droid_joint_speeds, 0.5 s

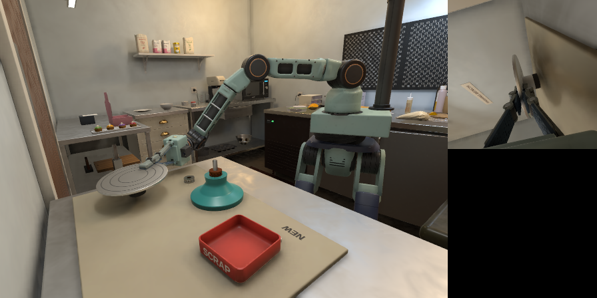R joints 50 78 -2 64 113 71 -54, 680 -425 78, 98 17 -6, -6 1 -100, 6. Torso joints 383. Camera 1077 101 306, -80 -53 -28, -53 84 -5

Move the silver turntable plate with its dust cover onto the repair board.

[0.00, 0.08, 0.01, -0.07, 0.00, -0.01, -0.02, 0.75, 0.000]
